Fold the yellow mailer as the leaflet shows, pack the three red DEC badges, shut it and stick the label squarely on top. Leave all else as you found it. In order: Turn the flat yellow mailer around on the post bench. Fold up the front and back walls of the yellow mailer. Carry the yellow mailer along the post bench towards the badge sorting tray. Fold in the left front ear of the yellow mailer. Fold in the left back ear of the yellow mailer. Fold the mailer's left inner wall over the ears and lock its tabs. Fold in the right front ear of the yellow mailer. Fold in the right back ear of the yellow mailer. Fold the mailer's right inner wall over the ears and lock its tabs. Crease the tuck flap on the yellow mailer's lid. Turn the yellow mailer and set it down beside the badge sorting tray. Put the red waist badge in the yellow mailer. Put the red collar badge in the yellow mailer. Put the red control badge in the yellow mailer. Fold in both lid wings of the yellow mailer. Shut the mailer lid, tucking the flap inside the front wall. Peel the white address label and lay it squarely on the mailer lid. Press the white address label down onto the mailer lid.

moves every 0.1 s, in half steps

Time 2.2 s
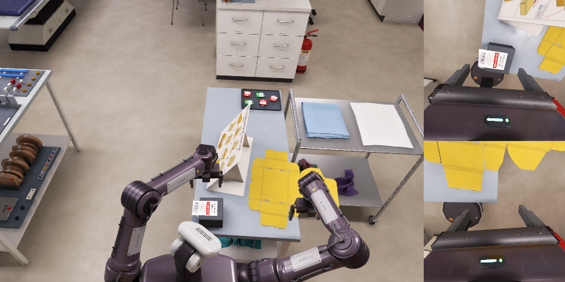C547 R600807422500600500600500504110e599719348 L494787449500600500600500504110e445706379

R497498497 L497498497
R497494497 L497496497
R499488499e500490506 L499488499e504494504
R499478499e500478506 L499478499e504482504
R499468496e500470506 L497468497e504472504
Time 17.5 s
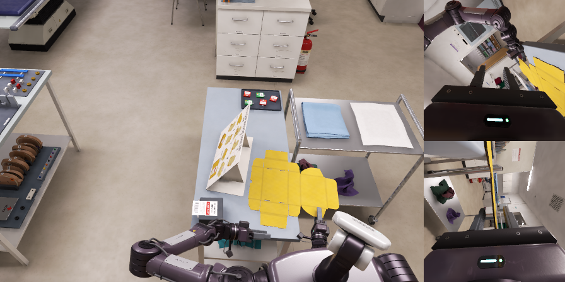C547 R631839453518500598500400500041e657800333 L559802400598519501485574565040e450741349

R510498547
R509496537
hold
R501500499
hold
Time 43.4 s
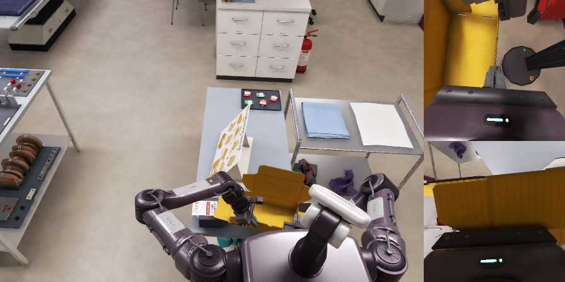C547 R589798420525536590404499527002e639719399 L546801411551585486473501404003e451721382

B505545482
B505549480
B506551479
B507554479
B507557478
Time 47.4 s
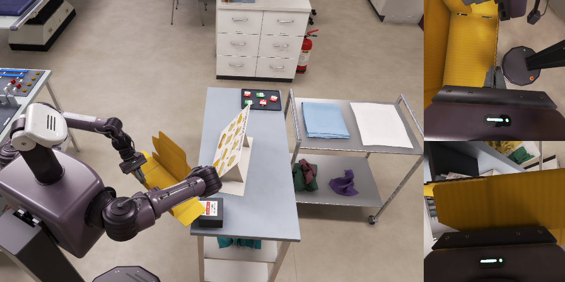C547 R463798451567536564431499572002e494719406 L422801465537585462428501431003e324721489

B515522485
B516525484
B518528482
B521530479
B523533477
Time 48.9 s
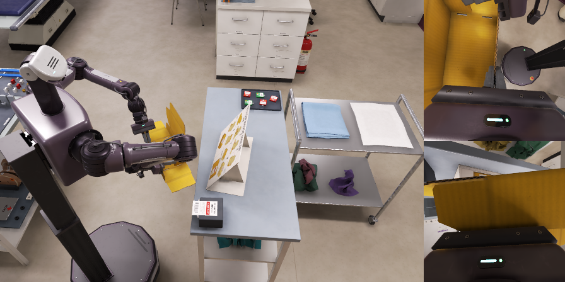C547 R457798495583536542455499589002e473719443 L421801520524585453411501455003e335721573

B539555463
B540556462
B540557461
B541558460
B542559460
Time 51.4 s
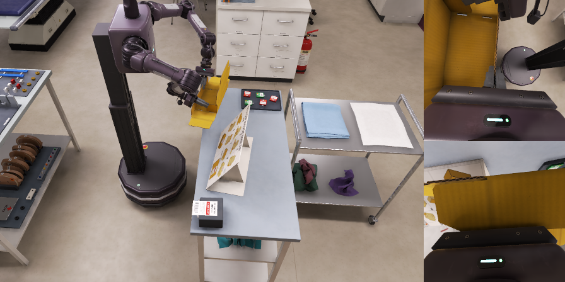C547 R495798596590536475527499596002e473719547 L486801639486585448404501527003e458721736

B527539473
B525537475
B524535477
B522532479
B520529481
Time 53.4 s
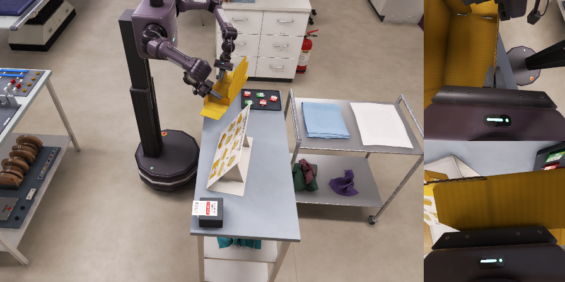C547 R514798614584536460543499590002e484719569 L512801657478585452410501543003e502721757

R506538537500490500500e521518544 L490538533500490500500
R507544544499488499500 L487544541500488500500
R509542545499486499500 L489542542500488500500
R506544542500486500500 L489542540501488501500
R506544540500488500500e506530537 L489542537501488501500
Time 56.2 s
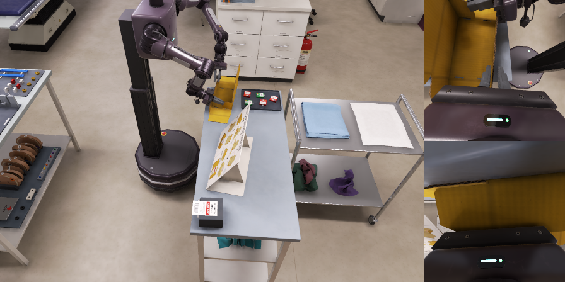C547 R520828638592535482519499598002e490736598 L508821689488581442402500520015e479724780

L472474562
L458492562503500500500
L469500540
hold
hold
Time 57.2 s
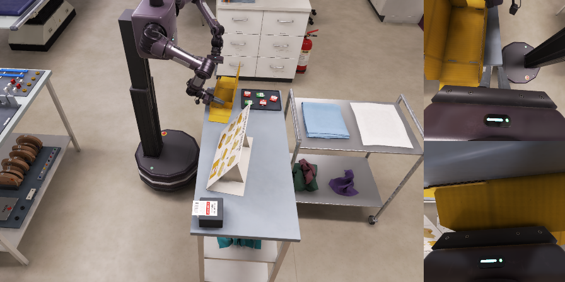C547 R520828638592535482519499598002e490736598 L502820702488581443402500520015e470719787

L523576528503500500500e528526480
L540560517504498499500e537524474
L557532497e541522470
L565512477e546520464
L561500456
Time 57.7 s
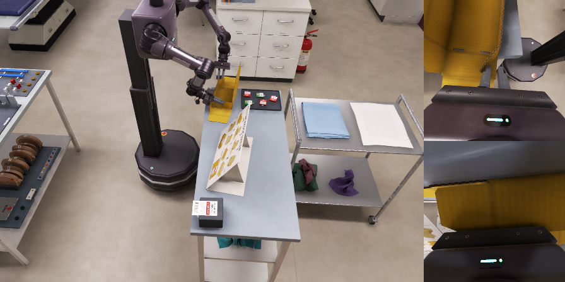C547 R520828638592535482520499598002e490736598 L515834704489582444402500520014e480725780

L544498436
L518498425
L490498422
L476498436
L479498462
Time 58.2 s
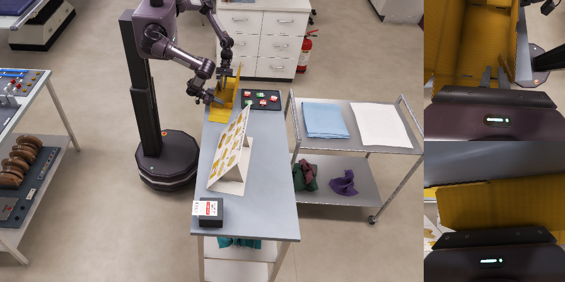C547 R520828638592535482519499598002e490736598 L518833685489582444402500520015e487730771

L494498486499500496500
L518500496496498487500
L540500500491496480500
L554500505489494475500
L554498528489490480500
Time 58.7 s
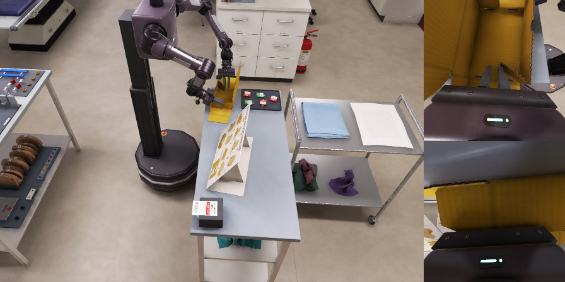C547 R520828638592535482519499598002e490736598 L526834684502579439402515517015e485732772

L543498565493486493500
L533498589494484503500e482480524
L526498599494484509500
L534498587496486510500
L550498561497486511500
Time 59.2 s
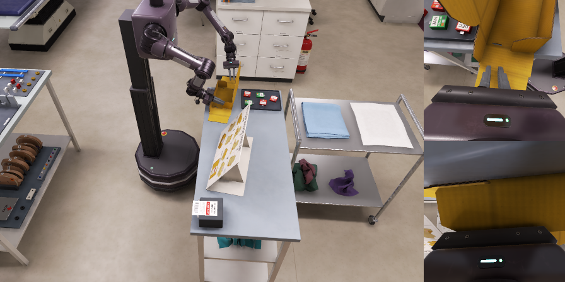C547 R520828638592535482519499598002e490736598 L538834709509576435401512500015e480728778

L568498525499484510500
L586498495497484509500
L571498463497486509500
L529498433499488510500
L483498438500490506500
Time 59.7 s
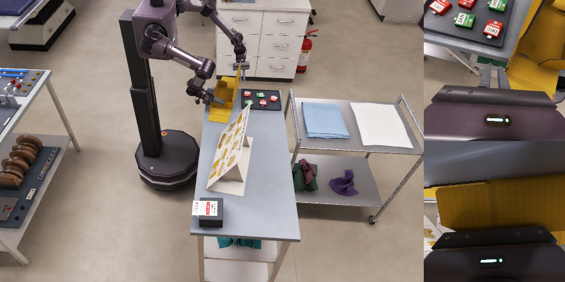C547 R520828638592535482519499598002e490736598 L553833701511575435401503487015e489733769

L445496468500492503500
L424498489497492500500
L419498485496492499500e458492537
L428500468496492499500e472498523
L447500442497492497500
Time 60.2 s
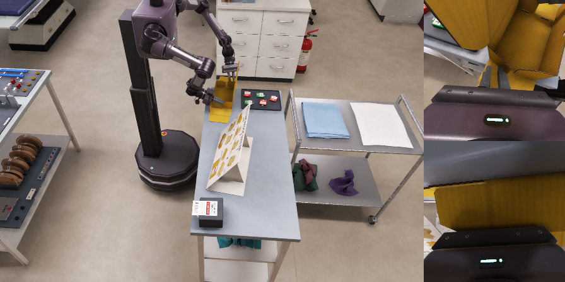C547 R520828639592536483518499598002e490736598 L535834694516574434402503479014e479732777

L473500428497492497500
L495498422496492499500
L504498442496492499500
L503498472
L493492496497494506500
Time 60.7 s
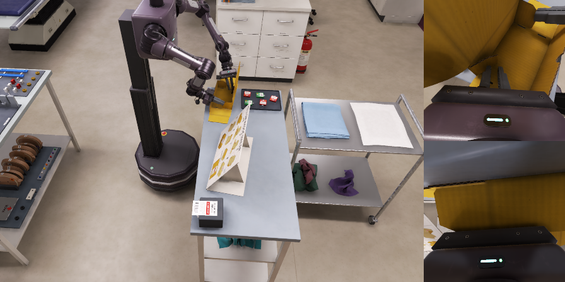C547 R520828638592535482520499598002e490736598 L533833680521572433404502472015e481737774

L477482506496486516500
L470470510496480521500
L470462510494480525500
L480454509494480528500
L490448510495480531500
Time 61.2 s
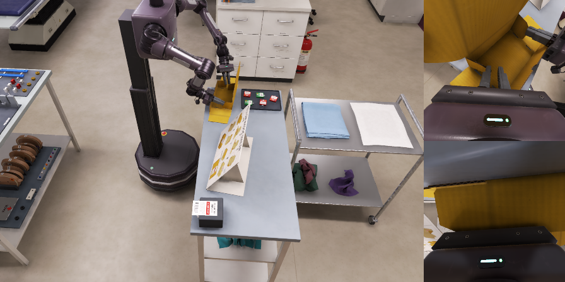C547 R520828638592535482520499598002e490736598 L527823683516573434413479455015e476732779

L499454518495480531500
L503468534497482531500
L509480551497484531500e500476508
L514490565496482533500
L516498569496482533500
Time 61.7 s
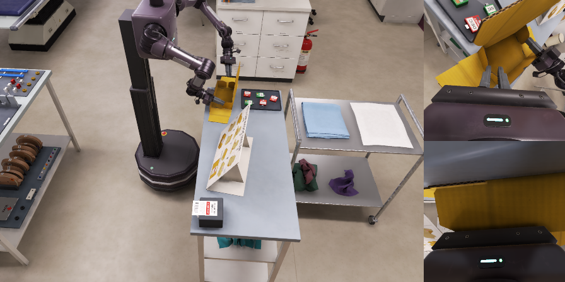C547 R520828638592535482520499598002e490736598 L529817695507574433431455443015e474726783

L516500572496484533500
L513498555497488525500
L504498524
L499498501500498503500
hold
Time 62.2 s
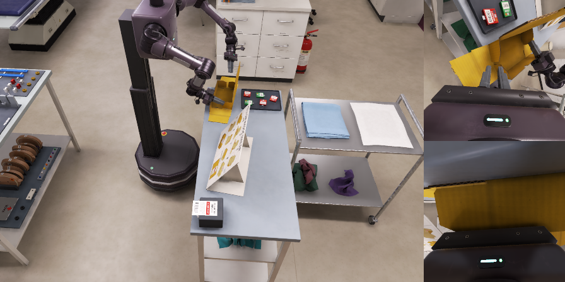C547 R520828638592535482519499598002e490736598 L532817706500573432446443439015e474725783

hold
L506516528501492513485
L516532558502484527500
L520538568500482534500
L520538568500482534500
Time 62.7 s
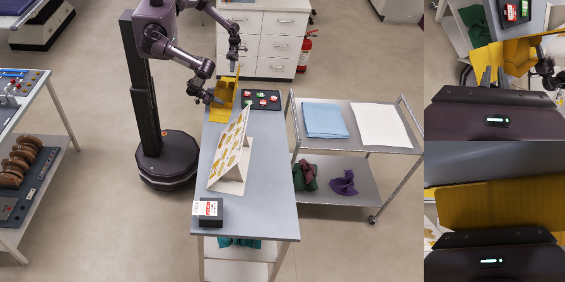C547 R520828638592535482519499598002e490736598 L536824719492573432466434433007e478728780

L517538565500482531500
L514542556500484528500
L507564535497490520500
L506582511494494509500e550554409
L497576486494498503500e534554418
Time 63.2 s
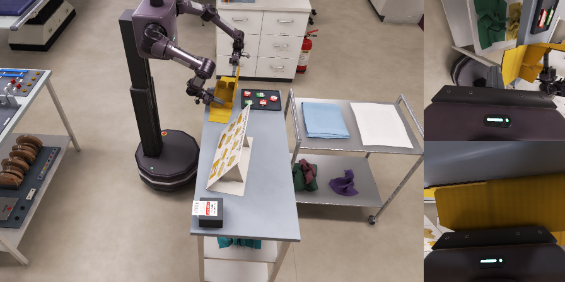C547 R520828638592535482519499598002e490736598 L539839729486568428486427433000e491738762

L493554468494500500500e515548433
L487536451494500500500e503536458
L486518441494500500500e497520483
L488490446496498499500
L496464459499498493500
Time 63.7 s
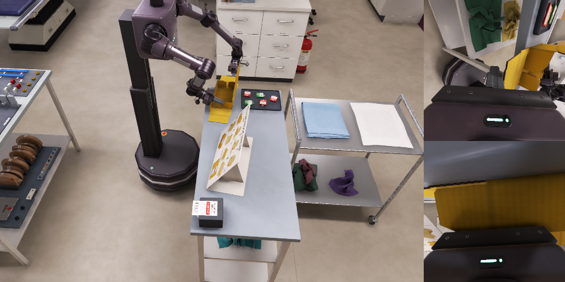C547 R520828638592535482519499598002e490736598 L537846715487564424486423438000e491745756

L496452473501500490500
L494448477501500490500
L494448477503500489500
L494448475503500489500
L493450473503500489500
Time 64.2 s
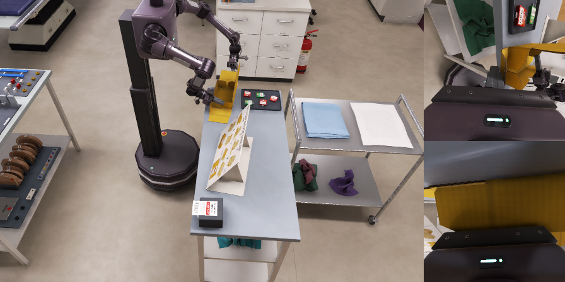C547 R520828638592536483519499598002e490736598 L536833709493567426479426436000e482738772

L494450472503500489500
L491452466503500489500
L491454458500500486500
L487462448498502482500
L488470452498500479500
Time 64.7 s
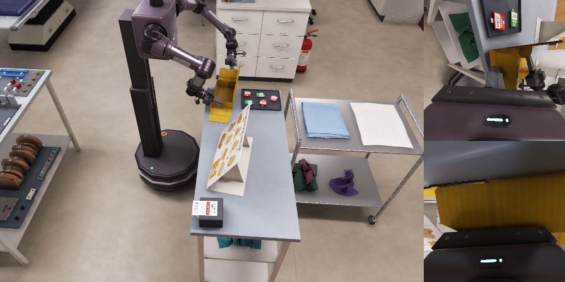C547 R520828638592535483519499598002e490736598 L535821699504569427468432434000e474734780

L488476449497500477500
L491484452496500479500
L494490469496500484500
L497494489
hold
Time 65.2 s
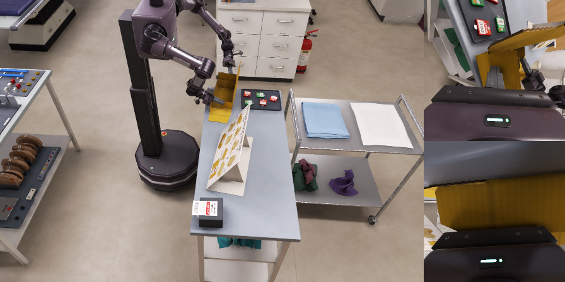C547 R520828638592535482519499598002e490736598 L533818692513566426460435436000e471734782

hold
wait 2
L499498496
L497498494
hold
L499498496
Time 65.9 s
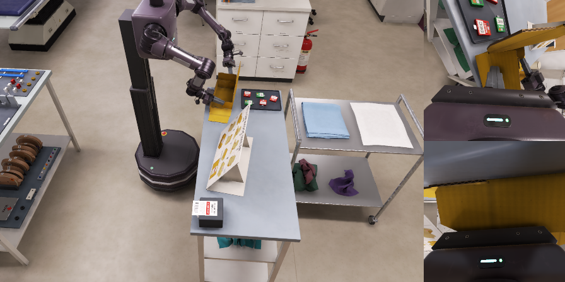C547 R520828638592535482519499598002e490736598 L533818691513566426460435436000e471734782

hold
hold
L499498499500500500540
L499498499500500500540
L499500499500500500540
L499500499500500500540
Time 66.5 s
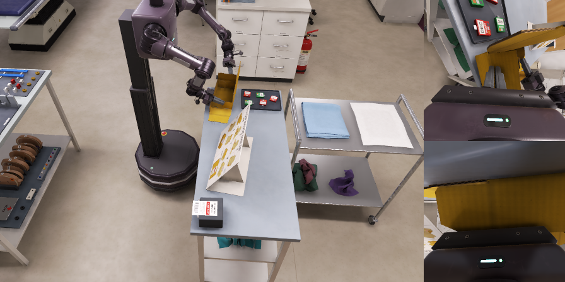C547 R520828638592535482519499598002e490736598 L533818691513566426460435436010e471734782

L497498497500500500540
L496498496500500500529
hold
hold
hold
L499502493504498496500
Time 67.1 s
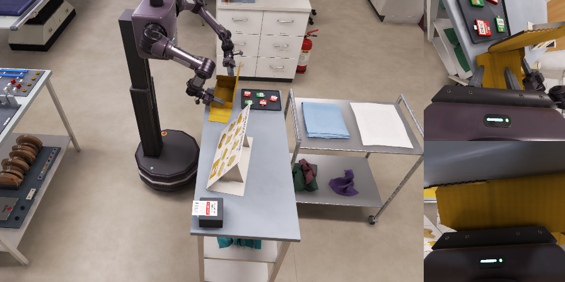C547 R520828638592535483519499598002e490736598 L533818691513566426460435435046e471734782

L503510486511496489500
L503520477513494484500
L498528470510494484500
L497530475514490483500
L500526480520486483500
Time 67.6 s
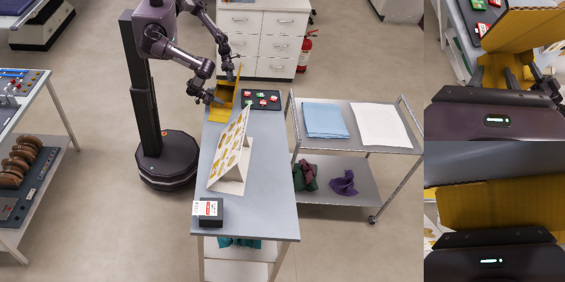C547 R520828638592535482520499598002e490736598 L534823687524570433456446428046e470737780

L497522486524484481500e504514490
L497518492527482481500
L500514494528480483500
L500512494527480481500
L499514496527480481500
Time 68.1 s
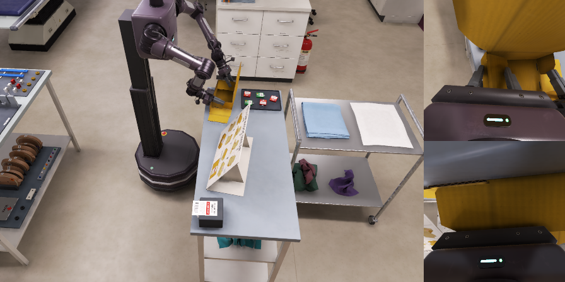C547 R520828638592535482520499598002e490736598 L534828684547577456463472412046e471742777

L499518496527478481500
L499522499525478483500
L497524500524478484500
L497516500517484489500
L497506500
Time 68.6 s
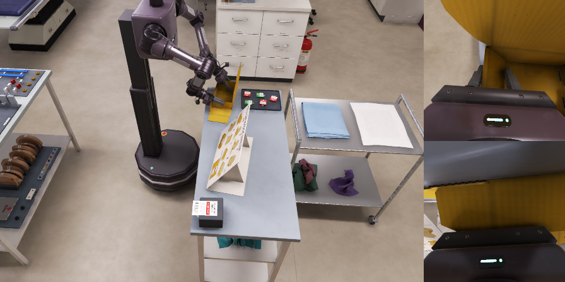C547 R520828638592535482520499598002e490736598 L534832684566574486480499402046e473752768

hold
L499502499
hold
L499500499501500501490
L500500503501500501490
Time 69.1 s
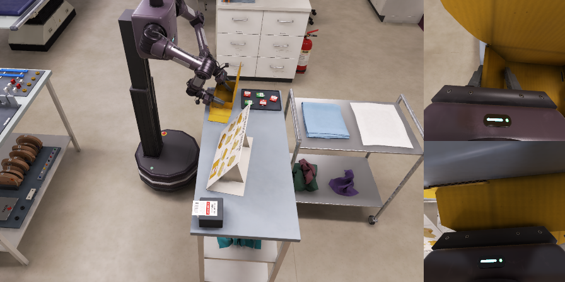C547 R520828638592535482520499598002e490736598 L534833684566574487480500402046e473752768

L501500510501500499490
L503500514
L503498514
L501498516500500500463
L500498514
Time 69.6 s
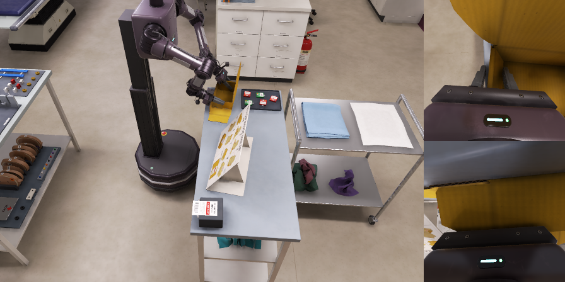C547 R520828638592535482519499598002e490736598 L535833687566574487480500402037e472751769

L500498508
hold
hold
L501502504
hold
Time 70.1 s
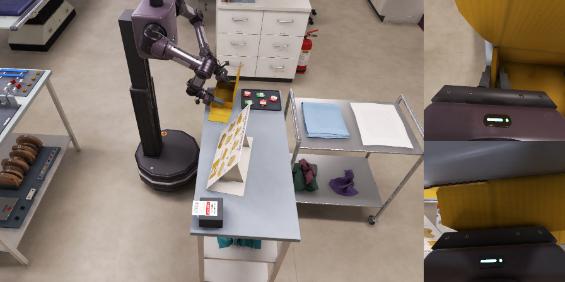C547 R520828638592535482519499598002e490736598 L535833688566574486480499402013e471750771

hold
hold
hold
R497502497501500501513 L497506494500498500497
L497510494
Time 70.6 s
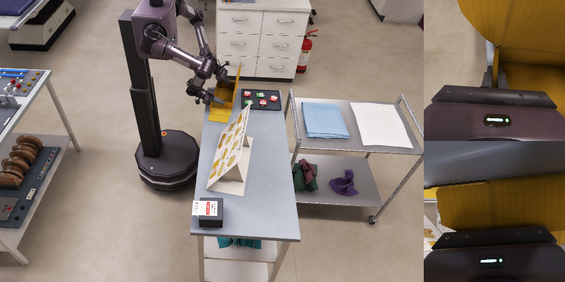C547 R520828638592535482519499598002e490736598 L535833689566574487480500402009e471750771

L499520496
R497498497 L499532496e508510483
R497478497506504506500 L499542496501500501507
R497458497513510510500 L497542497
R493464496517512511500 L499542496
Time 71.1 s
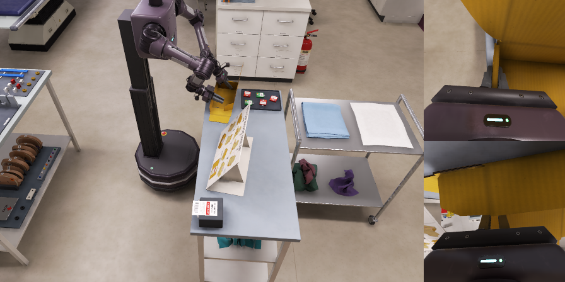C547 R518822638589541480524494597015e490733593 L535836688565575487481500402010e472751769

R490482496518512513500 L499546496
R489490497521514515500 L500542497500500494507
R487492496526516517500 L500538497
R487492496527518518500 L500524497
R486490497527518518500 L501512496
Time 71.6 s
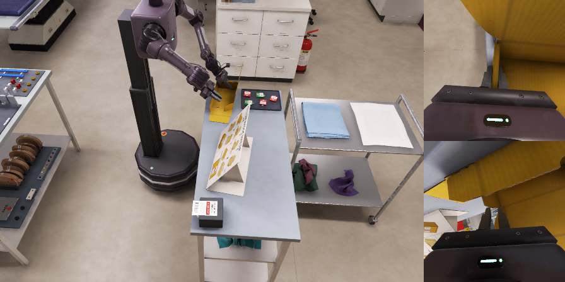C547 R515819637578559479541478588015e483735577 L535836689564576488481501402010e472751769

R483490497526518517500 L501508496
R480490500526516517500 L501504496
R480488500528516517500 L501504496
R480488500528518517500
R480490500527518518500
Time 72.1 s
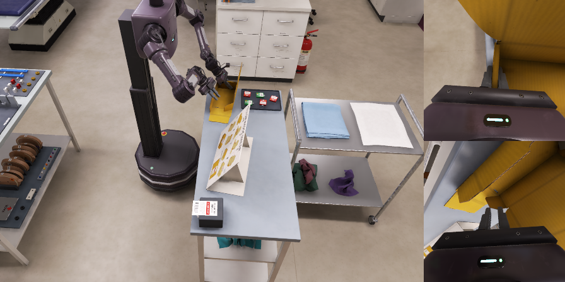C547 R510817637563576485560465572015e464745562 L535836688564576488481501402009e472751769

R484490499524516515500
R491494497514510508500
R499498499 L500506497
hold
hold
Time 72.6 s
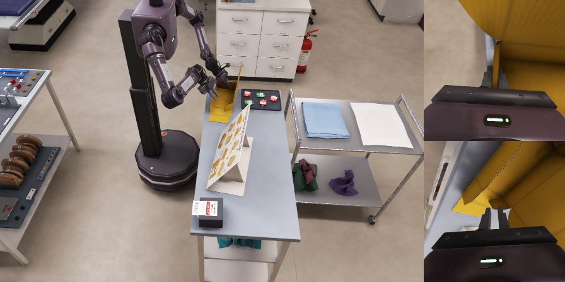C547 R508816637557581488566463565015e450753559 L535836688564576488481501402009e472751769

hold
hold
R496500499
R494500497
hold
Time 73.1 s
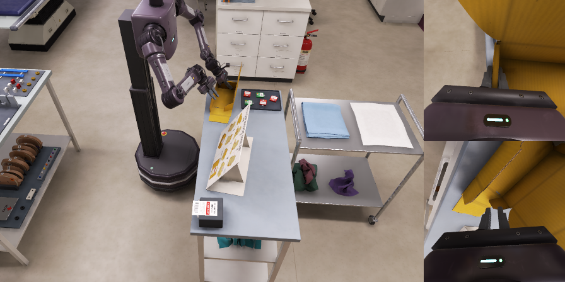C547 R508816637558581488566462565015e451752558 L535836688564576488481501402009e472751769

hold
hold
L500506497499500496490
R494500500503502500500
R476504507513510504500 L499506499499502493500
R455506514524518507500 L497506500500504494500
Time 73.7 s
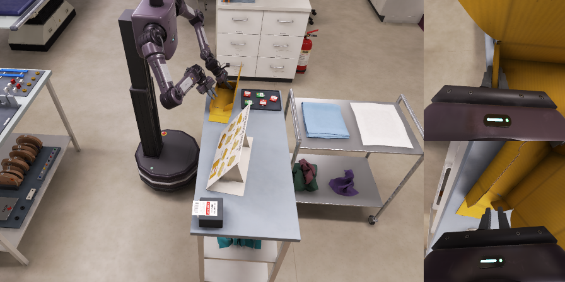C547 R504816638555583491570460559015e449753558 L535836688564575487480500402009e472751769

R446506517528522508500 L496506501499506496500
R445506519530522510500 L496506504499506496500
R445506519530522510500 L494506506501506496500
R446506520528522508500 L496506507501506496500
R446506520528522508500 L497506506500506497500
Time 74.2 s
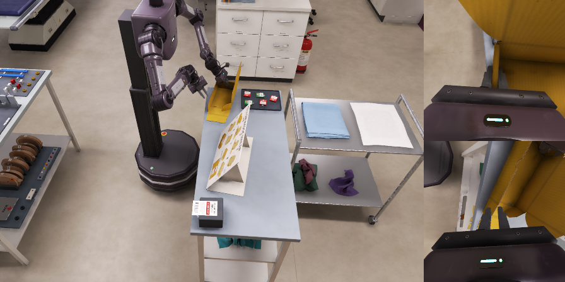C547 R491818642548588503583454533015e437755556 L534835688564575484476500403009e471750770

R448508519528522508500 L496506507500506497500
R449508520530522510500 L497506506501506496500
R455508517530522510500 L497506506501506496500
R466512511528520511500 L496506507501506496500
R479518504526518514500 L496506507500508497500
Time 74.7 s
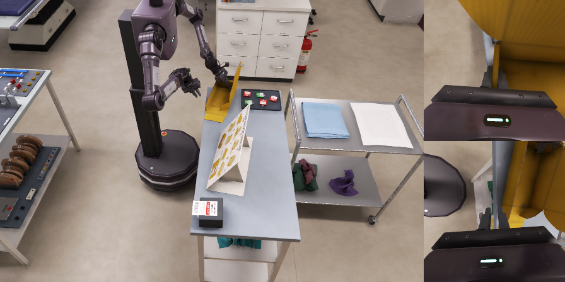C547 R479821647541589520591459499015e427754553 L533836689563575482472500404009e471749772

R487522499526516517500
R494524494527514518500 L497506506500506497500
R497526492527514521500 L497506506501506496500
R499528493528514522500 L496506507501506496500
R500528494528514522500 L496506507500508497500
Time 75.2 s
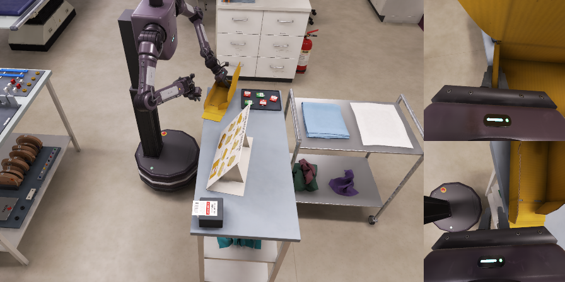C547 R478828645528588539595480477015e418753552 L533836690562576479468500405009e471747773

R501526493527516521500 L494504506500508497500
R503524491527516521500 L496504507500506497500
R501522493526514520500 L496504504500506497500
R499514496517508511500
hold
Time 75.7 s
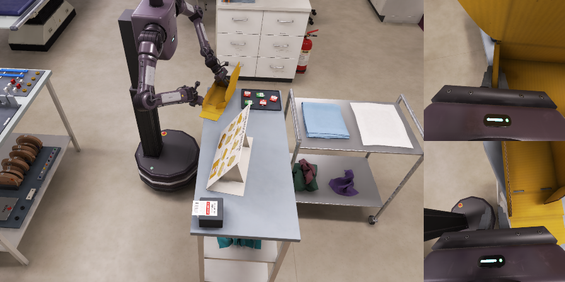C547 R478834643520582554593501464015e417752551 L532836691561576477464500407009e470746774

R499500501
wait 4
R500500503
hold
hold
hold
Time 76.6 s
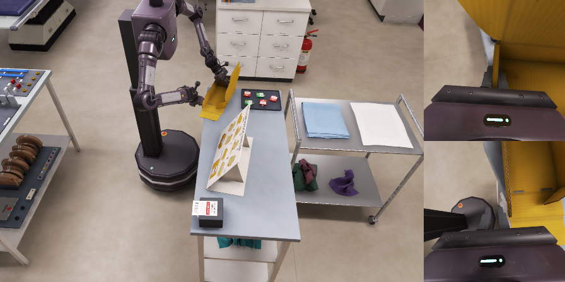C547 R479834643520582554593501464015e417752551 L532836691561576477464500407009e470746774

R530498487499500499500
R562498477
R578498487
R579498502
R569498529
